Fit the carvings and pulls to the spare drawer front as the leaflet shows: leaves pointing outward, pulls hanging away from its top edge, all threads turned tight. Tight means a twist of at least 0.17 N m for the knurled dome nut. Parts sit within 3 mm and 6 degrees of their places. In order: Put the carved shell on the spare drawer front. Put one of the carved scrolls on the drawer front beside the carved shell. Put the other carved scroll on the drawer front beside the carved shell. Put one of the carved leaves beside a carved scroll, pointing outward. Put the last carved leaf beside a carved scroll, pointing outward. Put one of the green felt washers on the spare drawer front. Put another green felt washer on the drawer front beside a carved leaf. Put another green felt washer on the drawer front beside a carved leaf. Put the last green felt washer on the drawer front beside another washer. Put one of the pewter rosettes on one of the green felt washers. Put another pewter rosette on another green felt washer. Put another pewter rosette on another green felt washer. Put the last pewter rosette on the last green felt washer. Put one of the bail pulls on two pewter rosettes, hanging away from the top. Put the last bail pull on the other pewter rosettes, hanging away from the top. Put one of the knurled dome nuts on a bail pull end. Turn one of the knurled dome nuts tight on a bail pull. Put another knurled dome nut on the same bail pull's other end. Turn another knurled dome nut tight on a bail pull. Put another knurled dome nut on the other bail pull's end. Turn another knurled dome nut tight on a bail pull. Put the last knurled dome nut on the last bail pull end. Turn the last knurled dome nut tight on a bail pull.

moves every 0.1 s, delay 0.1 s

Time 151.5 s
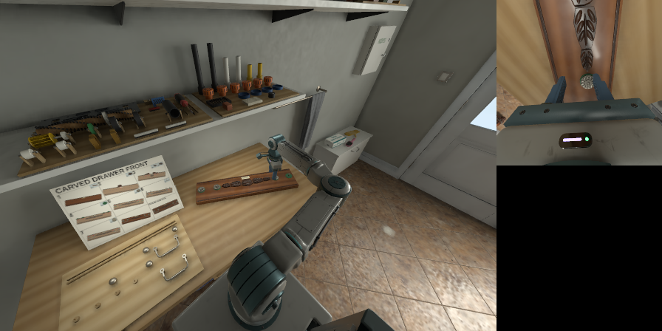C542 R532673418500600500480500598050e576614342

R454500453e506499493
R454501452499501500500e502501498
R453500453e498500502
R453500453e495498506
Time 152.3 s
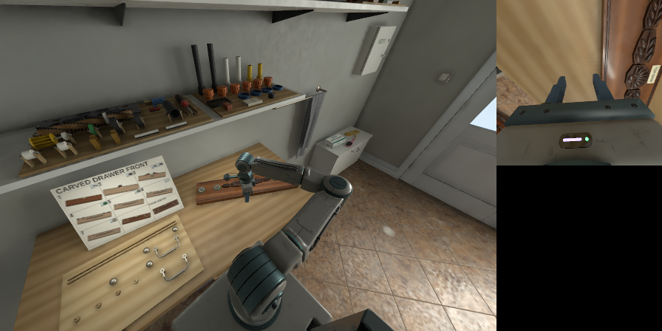C542 R492673379500600500482500598050e572613347

R453500452500501500500e472499526
R453499453e466500529
R453500453e459499531
R453500453e451501532
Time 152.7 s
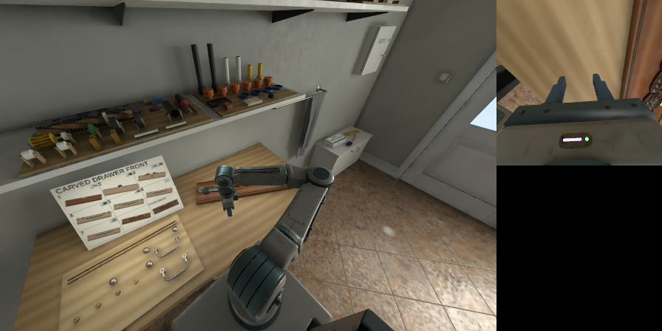C542 R473673359500600501483499599050e557613359

R454500453499501500500e443500531
R454500453e435499528
R454501453e429499524
R453500452e426501520
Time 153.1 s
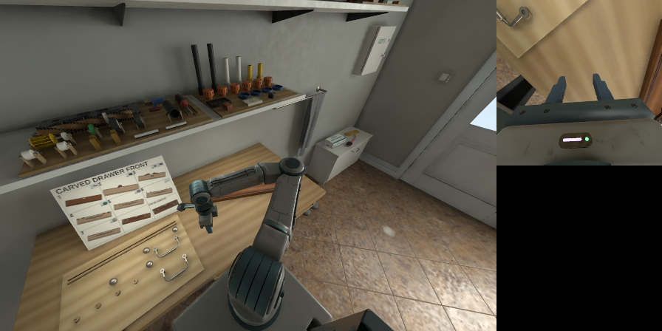C542 R453672339501600500484500599050e530611371

R453499453500501501500e421501513
R454500453e419501505
R454500453e420499498
R454500453e422499491
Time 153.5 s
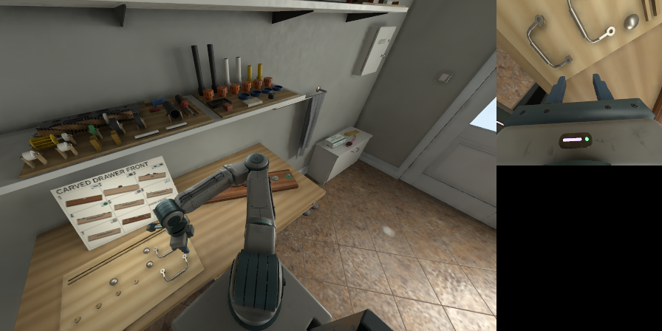C542 R433673318500600501485499599050e495612374

R454499453499501501500e425499484
R454500453e428502478
R454500453500501500500e431501473
R454500453e434501467
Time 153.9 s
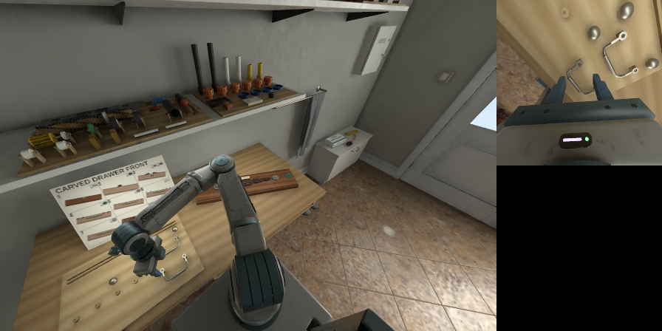C542 R413673298500600500486500599050e463612365

R454500453e440502464
R455500454e446501461
R455500454500501501500e450502458
R454499454e454502455
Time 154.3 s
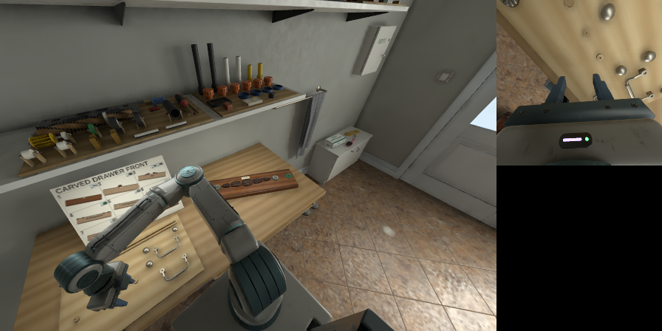C542 R396672281501600500487500599050e444611353

R456500456e460500455
R459501460499501501500e467503458
R464502465e473501461
R470507471e479503466
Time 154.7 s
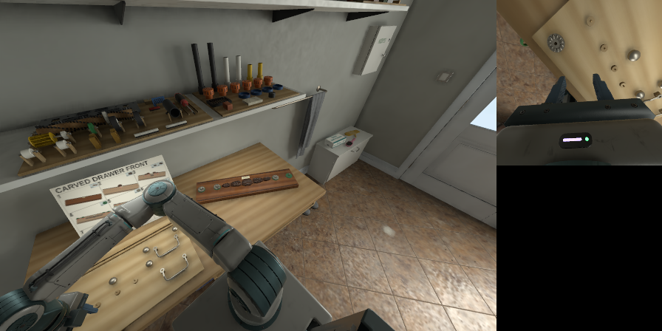C542 R375673260501600500488500599050e424613329

R476511478e484507472
R483515486e490510482
R491516493e495509490
R497514498e498509496
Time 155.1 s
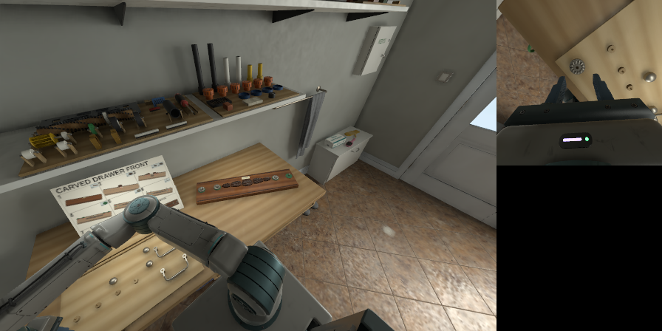C542 R366677252500600500488500599050e419615321

R499508500
hold
hold
hold
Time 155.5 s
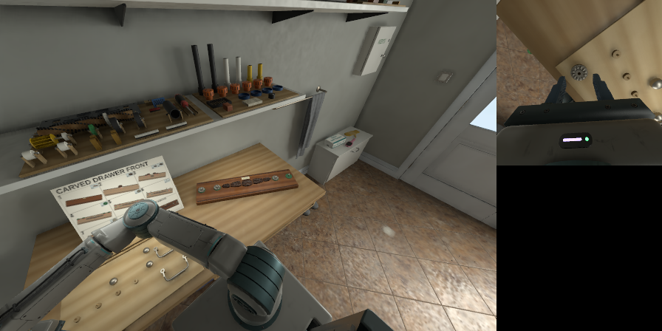C542 R365682251500600500488500599050e419618320

R500509500
R500518500
R500520500
R500515501
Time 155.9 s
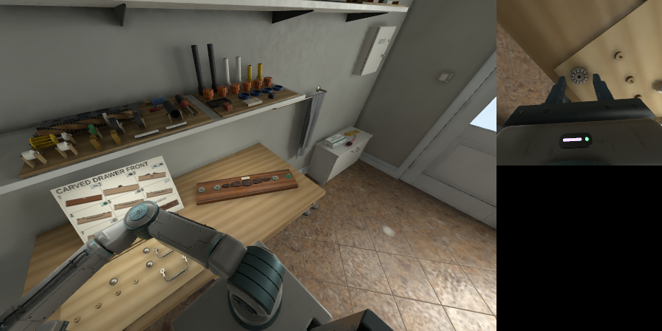C542 R366688251500600500488500599050e419620320

R500509500
R500505500
R500503500
R501501500500500500473
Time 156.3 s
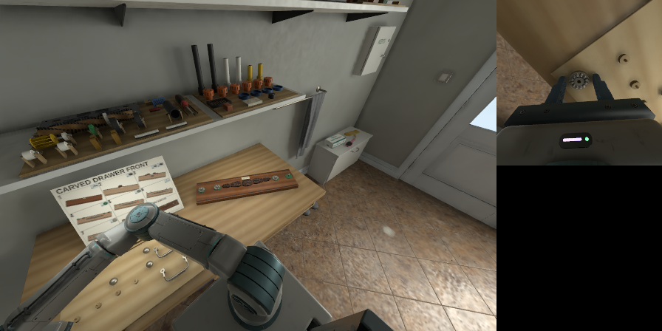C542 R365690251500600500488500599050e418622320

hold
R500500500
hold
R500499500e500503500
R500491500e499499499
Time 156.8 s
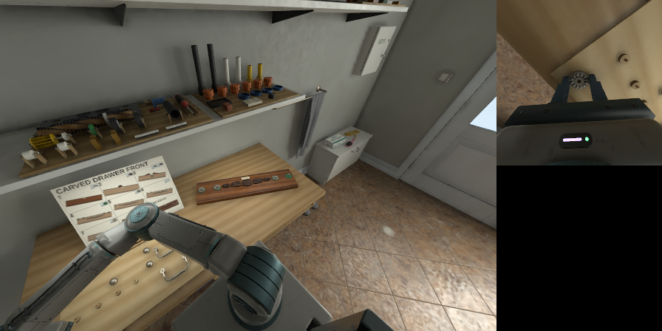C542 R365690251500600500488500599037e418621320

R500480501e499491500
R502468502e500483502
R507464506
R520470519
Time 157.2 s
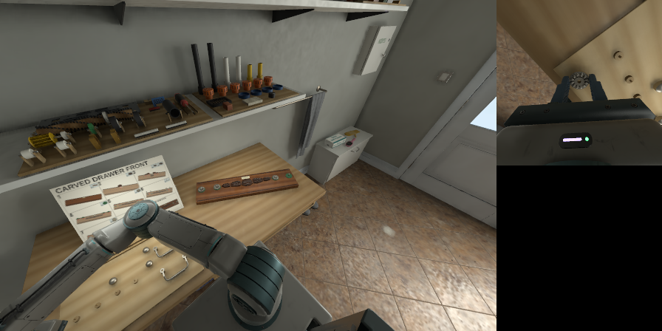C542 R366681251500600500488500599037e419616322

R535482533e523491540
R544491542e532496549
R548497545500499499500e538499551
R549499546e541498547
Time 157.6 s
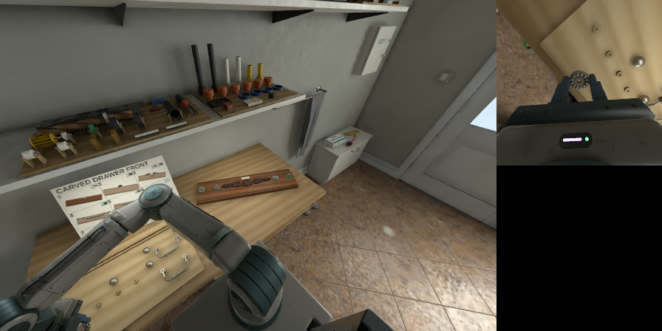C542 R381673265499600500488500599037e432612341

R549500546e546499546
R549500546501499499500e550501544
R549500546e553500539
R549501546e560500538
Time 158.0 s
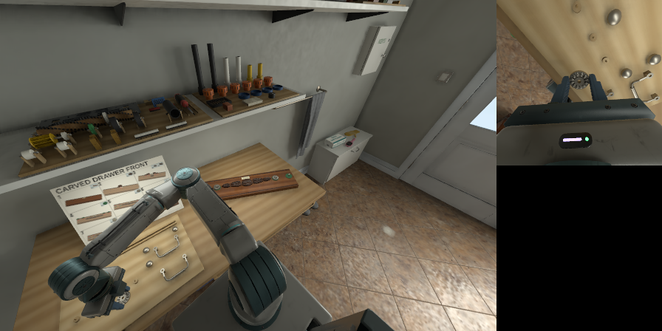C542 R402674284499600500487500599037e453613359

R549501546500499499500e565501534
R549500546e571499530
R549500546e575498524
R549500546e578500517
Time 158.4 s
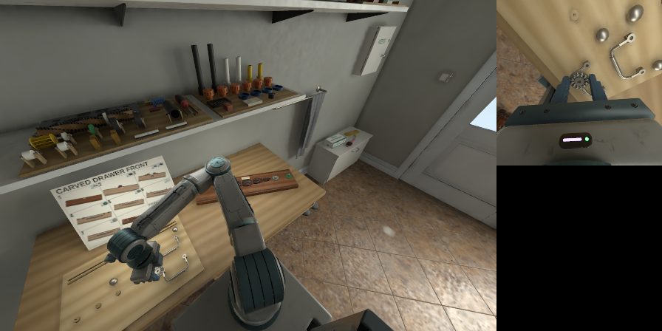C542 R422673304499600500486500599037e483611372

R549500546500499499500e583501511
R549501546e586500503
R548500545500499500500e586498494
R548499545e586501486
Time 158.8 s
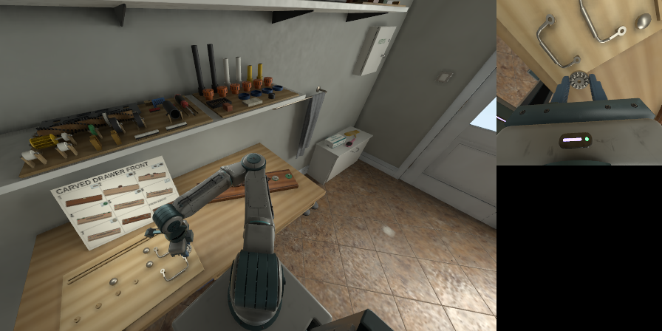C542 R443673323500600500485500599037e519612373

R548499545e581499478
R548500545e577500472
R548500545e570501466
R548500545500499500500e562500463
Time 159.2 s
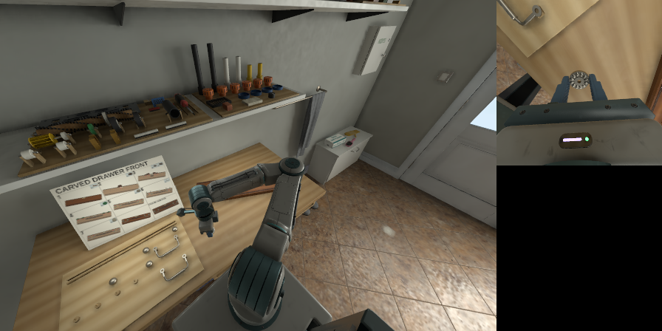C542 R464674342499600500484500599037e553614362

R548500545e554501462
R548499546e546499463
R548501545e536500466
R547500545501499499500e530501470
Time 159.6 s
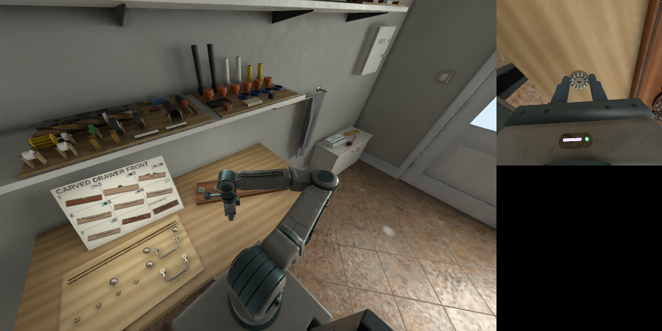C542 R485674362499600499483500599037e573614346

R547500546
R548500546e517500479
R548500545500499500500e514503482
R547500545e511502486
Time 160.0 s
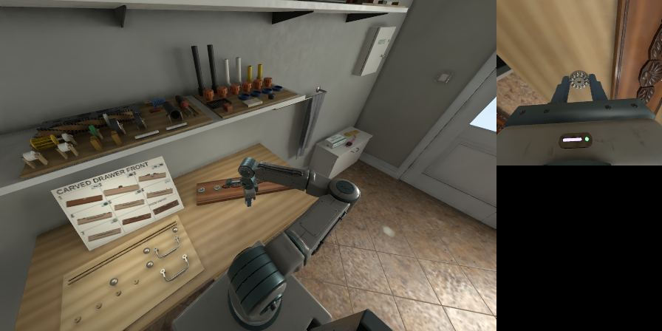C542 R506674381500600500482500598037e582614336

R547500546e506501492
R547500546e503500496
R547500546501499500500e500500500
R546499546e495500507
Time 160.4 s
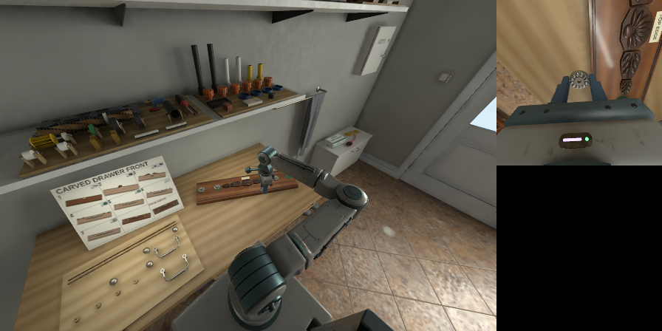C542 R527673400499600499481501598037e583614334

R545500545e493501510
R542500542e490500513
R539500539501499499500e488499516
R532501533e488503515
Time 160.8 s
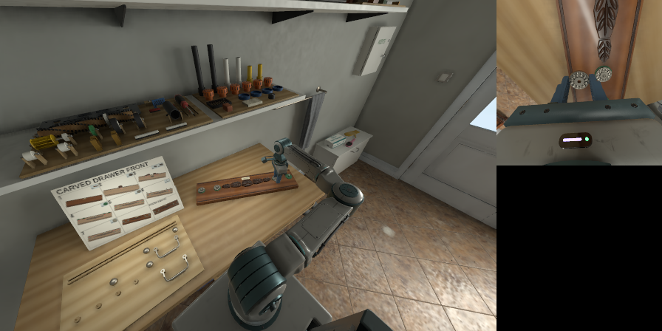C542 R546673418499600499481500598037e579614339

R527500529
R522503523
R516502519
R510504513
